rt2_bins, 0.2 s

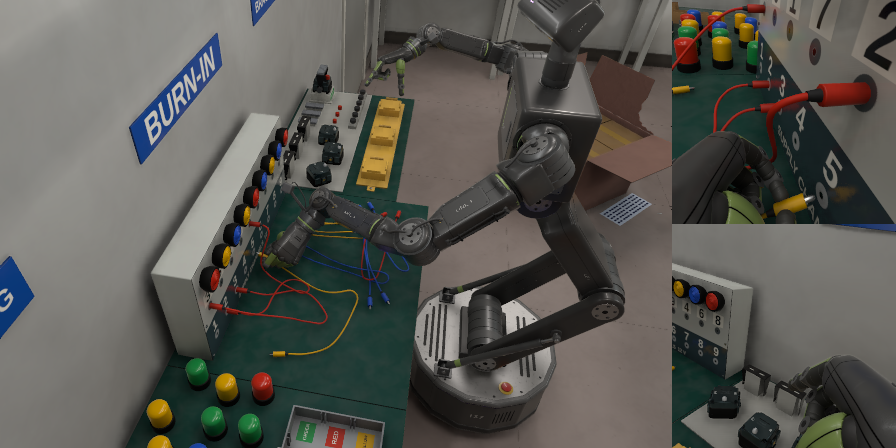R 446 -326 235, 13 55 -83, 92 25 31, 72, tips 15 -12 123, 16 105 124, 6 44 75, -10 40 66, -21 39 60. L 672 289 28, 68 2 -73, 2 -100 -1, 0, tips 18 -35 106, 19 -56 108, 7 -45 62, -10 -43 56, -22 -42 50. Base. Camera 300 1200 1030, 14 -73 -67, -98 -20 1

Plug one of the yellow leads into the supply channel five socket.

0 128 128 128 128 128 128 64 128 128 128 128 128 128 128 128 128 128 128 128 128 128 128 132 129 128 128 128 128 255 128 128 128 128 128 128 128 128 128 128 128 128 128 128 128 128 128 128
